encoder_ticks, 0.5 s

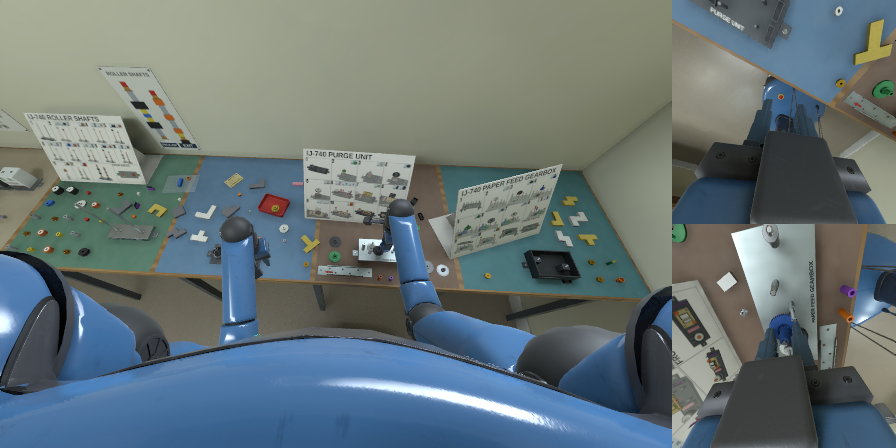R joints -6 10 83 0 -94 97, 498 -169 890, 0 0 -100, -100 1 0, 24. L joints 9 -8 117 0 -108 8, 375 265 960, 0 0 -100, 30 -95 0, 33. Torso joints 817. Base. Camera 97 3 1726, 50 2 -87, 5 -100 0
1976,2167,2993,2050,983,3149,24,2155,1956,3375,2047,814,2137,33,817,0,0,2048

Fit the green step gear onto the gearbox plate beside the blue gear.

1958,2166,3067,2050,910,3167,27,2156,1957,3375,2048,814,2137,34,817,0,0,2048
